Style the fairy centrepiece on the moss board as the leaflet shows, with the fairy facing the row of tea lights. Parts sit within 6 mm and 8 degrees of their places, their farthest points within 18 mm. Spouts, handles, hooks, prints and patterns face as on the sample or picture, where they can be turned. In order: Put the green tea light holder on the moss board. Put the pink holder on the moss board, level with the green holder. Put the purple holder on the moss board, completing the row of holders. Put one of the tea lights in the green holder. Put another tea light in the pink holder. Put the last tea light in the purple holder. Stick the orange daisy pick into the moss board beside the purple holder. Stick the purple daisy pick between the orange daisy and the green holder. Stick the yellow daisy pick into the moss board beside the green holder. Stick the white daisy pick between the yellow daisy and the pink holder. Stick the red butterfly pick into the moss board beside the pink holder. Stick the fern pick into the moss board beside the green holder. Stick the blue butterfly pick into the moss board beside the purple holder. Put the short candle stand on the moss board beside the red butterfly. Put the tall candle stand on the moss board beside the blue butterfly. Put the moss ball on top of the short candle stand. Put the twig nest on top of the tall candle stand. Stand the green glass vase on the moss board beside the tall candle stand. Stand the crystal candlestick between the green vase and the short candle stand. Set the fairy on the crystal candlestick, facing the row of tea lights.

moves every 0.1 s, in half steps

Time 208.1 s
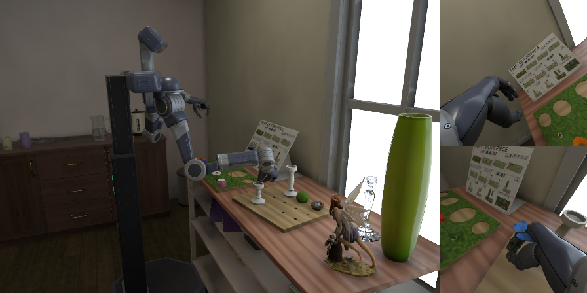C514 R548640613465586538574500567003t516536624i524553625m506554626r490543556l478542551e473609567 L473577737533594509409534476028t515474624i523432625m506431625r490459566l479461559e392603728

B500516500
B500532499
B500543499
B500545499
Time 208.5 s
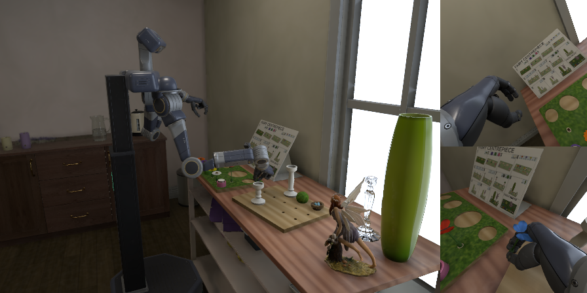C514 R543640626465586538574500567003t516536624i524553625m506554626r490543556l478542551e468609578 L468577750533594509409534476028t515474624i523432625m506431625r490459566l479461559e388603739

B501538500
R501500494t498510497 B501524500
hold
hold
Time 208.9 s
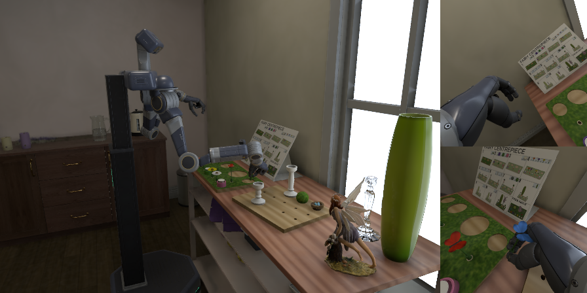C514 R540640636466586537574500567003t515536624i524553625m506554626r490543556l478542551e464609589 L465577759533594508409534476028t515474624i523432625m506431625r490459566l479461559e384603750

hold
hold
hold
hold
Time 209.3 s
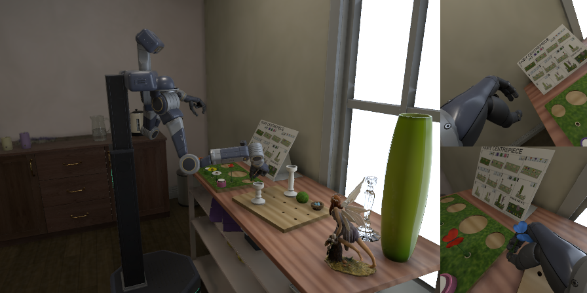C514 R540640634465586538574500567003t515536624i524553625m506554626r490543556l478542551e465609588 L465577758533594509409534476028t515474624i523432625m506431625r490459566l479461559e384603749

hold
hold
Ri499497499
hold
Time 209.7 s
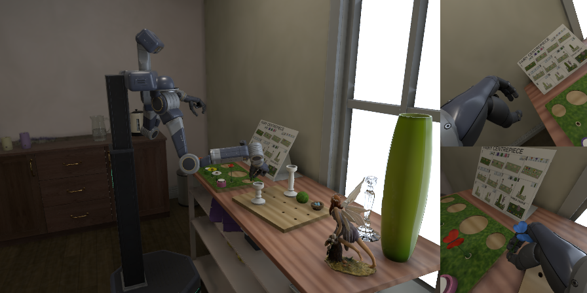C514 R540640634465586538574500567003t515536624i524553625m506554626r490543556l478542551e465609589 L465577758533594509409534476028t515474624i523432625m506431625r490459566l479461559e384603749

hold
hold
hold
hold
hold
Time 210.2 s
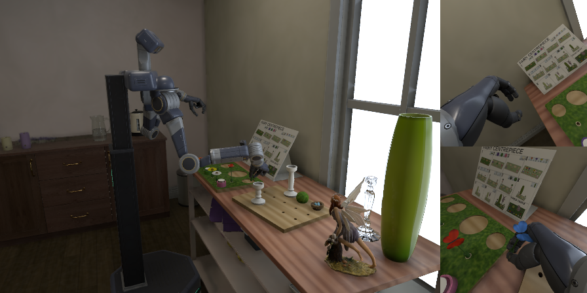C514 R540640635465586538574500567003t515536624i524553625m506554626r490543556l478542551e465609589 L465577758533594509409534476028t515474624i523432625m506431625r490459566l479461559e384603749

R497488500
R498476501
R500464503
R498458511t497510497
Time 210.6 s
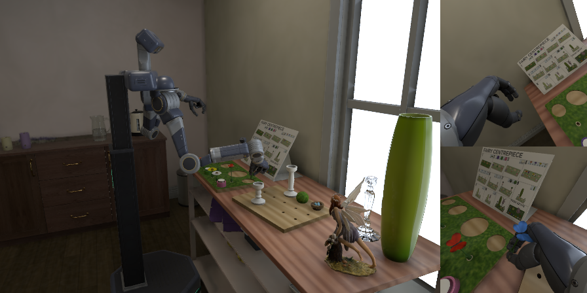C514 R540635635466586538574500567003t515536624i524553625m506554626r490543556l478542551e465609588 L465577758533594509409534476028t515474624i523432625m506431625r490459566l479461559e384603749

R498468537500498500500
R499484568500496500500
R500496593500494500500
R501504604500492500500
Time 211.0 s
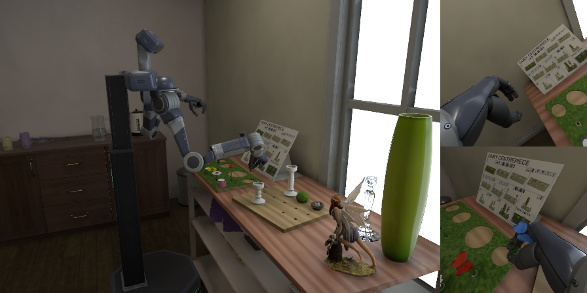C514 R540631649464586537572500569003t514536624i524553625m506554626r490543556l478542551e469608591 L465577758533594509409534476028t515474624i523432625m506431625r490459566l479461559e384603749

R499508608500490500500t498511496m499490495
R499508608500490500500t499513495i499495498m499489494e539484528
R496508608502490499500t499515495e540482530
R490508607502488499500i498494498m500488494
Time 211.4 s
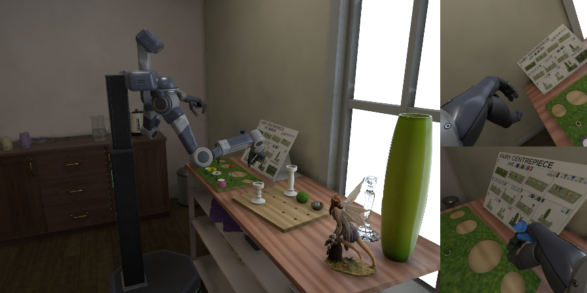C514 R540633673461586533566501575002t514536624i524553625m505554626r490543556l478542551e478604598 L465577758533594509409534476028t515474624i523432625m506431625r490459566l479461559e384603749

R479508606502488499500t499515495
R471508604502490499500
R460508600500490500500
R448508594500488500500
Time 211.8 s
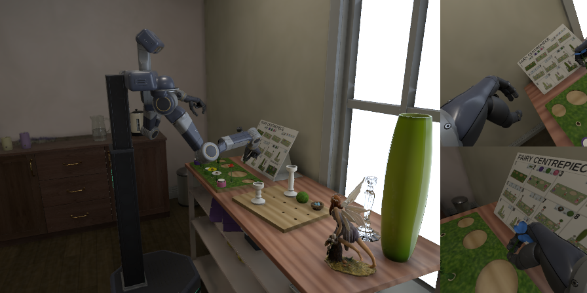C514 R534635696458586530559501581003t514536624i523553625m507554626r490543556l478542551e483602608 L465577758533594509409534476028t515474624i523432625m506431625r490459566l479461559e384603749

R438508587502488499500t499513495i499496498m498489494
R429508578502490499500t499510497i500497499m498490495e498500531
R420508570500490500500
R412506563500488500500
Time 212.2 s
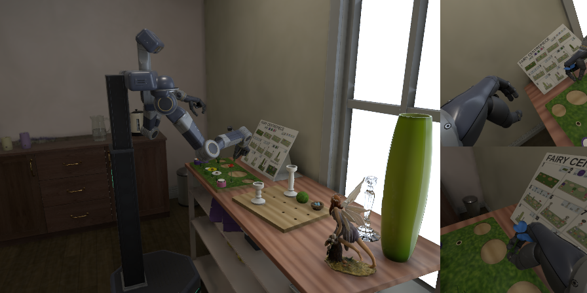C514 R518637714456586526551501586003t514536624i524553625m505554626r490543556l478542551e483602616 L465577758533594509409534476028t515474624i523432625m506431625r490459566l479461559e384603749

R406508558502488499500
R405508554502488499500
R406506551500490500500
R407508550500490500500
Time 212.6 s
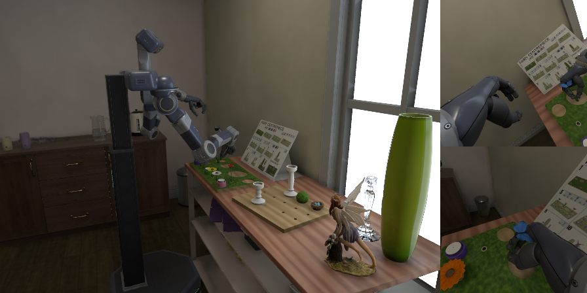C514 R498639727454586522543501590003t514536624i524553625m505554626r490543556l478542551e479604621 L465577758533594509409534476028t515474624i523432625m506431625r490459566l479461559e384603749

R415508544501492502500
R432510536501496502500
R451514524500498500500e495500514
R466518515e499500508
